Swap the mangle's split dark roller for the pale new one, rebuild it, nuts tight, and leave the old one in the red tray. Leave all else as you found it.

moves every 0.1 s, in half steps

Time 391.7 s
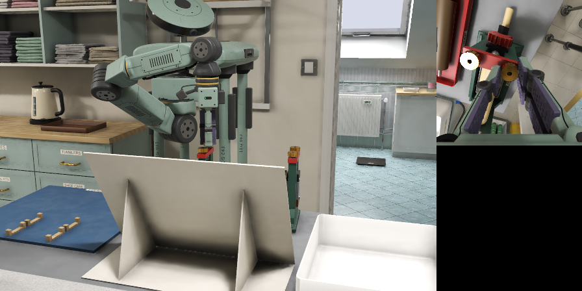C513 R492568583501600500495500600025e416532624

R500500500500500500500
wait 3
R500500500500500500510
R500500500500500500509
hold
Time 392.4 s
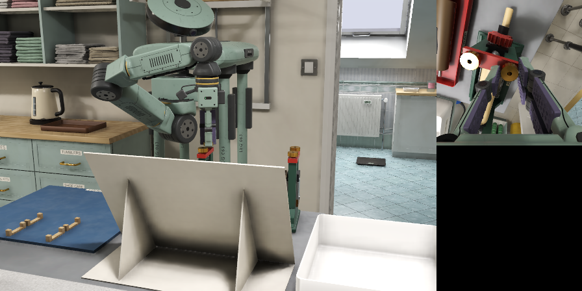C513 R492568583501600500495500600029e416532624

hold
R500500500500496500500
R498500499500460500500
R497502501500414500500
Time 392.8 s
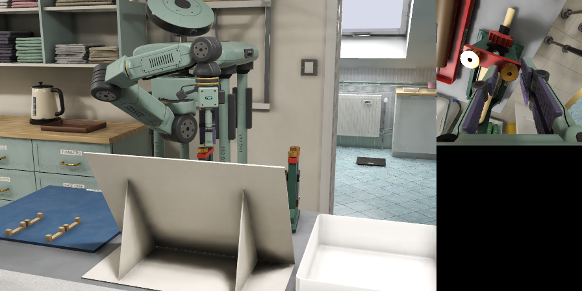C513 R492568583500600500482500598034e415533623

R500502500500392500500e502548466
R500500500499390502500
R500500500499388502500e506524482
R500500500500390500500e505512491
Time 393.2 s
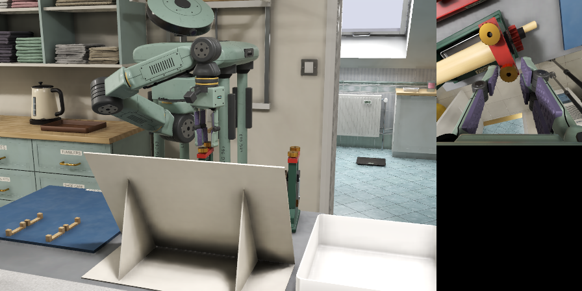C513 R492568583500600500415500553034e416541618

R500500500500388500500e501502498
R500502500500388500500e500492504
R500500500500390500500e501502498
R500500500500386500500e501502498
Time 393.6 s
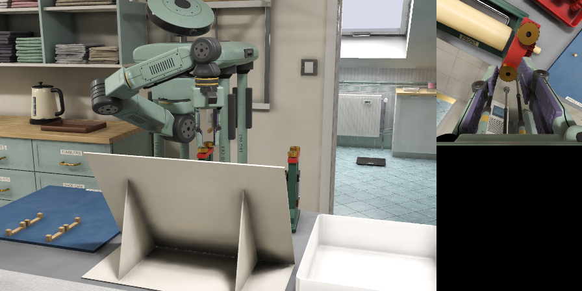C513 R492568583500600500405500470034e416542617

R500500500500388500500e501502498
R500500500500390500500e500500500
R500500500500390500500e500492504
R500500500500390500500e500500500
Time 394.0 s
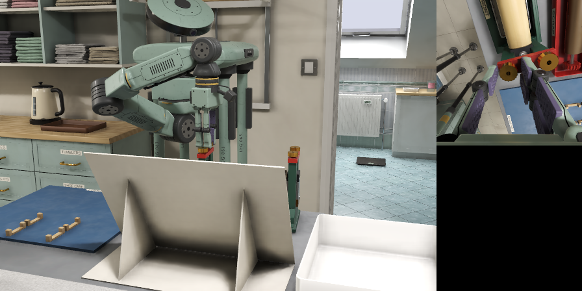C513 R492568583500600500461500408034e416541618

R500500500500390500500e500502500
R500500500500386500500e500502500
R500500500500386500500e498502499
R500500500500386500500e499496502
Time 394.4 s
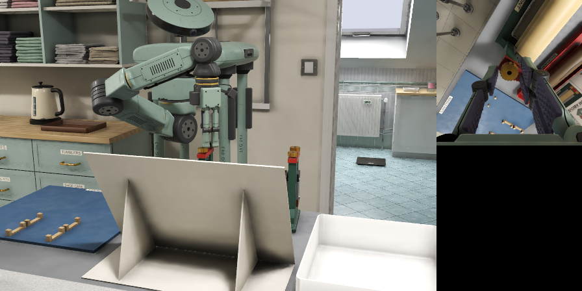C513 R492568583500600500543500410034e416542617

R500500500500388500500e500500500
R500500500500388500500e500502500
R500500500500388500500e500500500
R500500500500390500500e500500500
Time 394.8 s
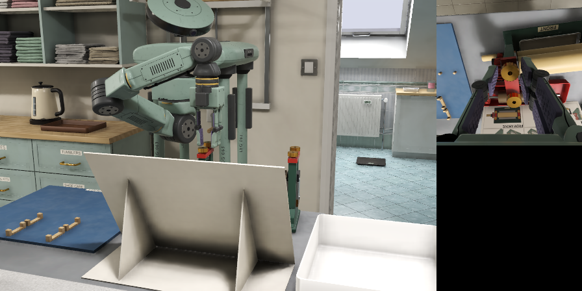C513 R492568583500600500596500473034e416542617

R500500500500386500500e499496502
R500500500500392500489e500500500
R500500500500426500500
R500500500500470500500e500502500
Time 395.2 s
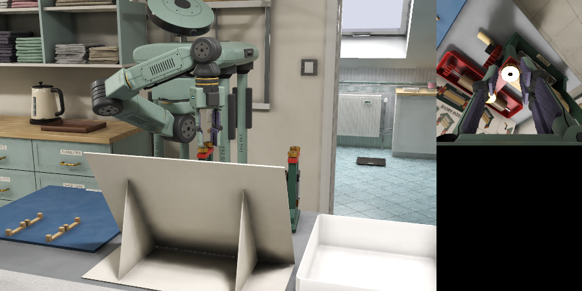C513 R492568583500600500589500545030e416543617

hold
R500500500500504500500
R500500500500540500500
R500500500500584500497
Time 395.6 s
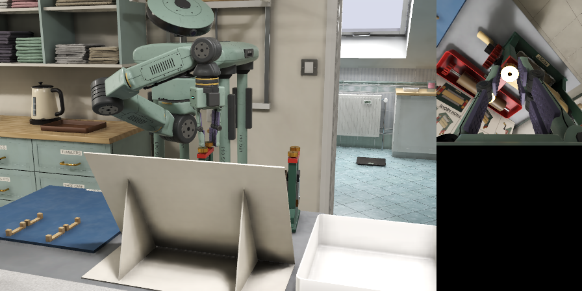C513 R492568583500600500593500536025e416541618

R500500500500606500500
R498500499500612500500
R498500499500610500500e500476516
R498500499500612500500e500500500
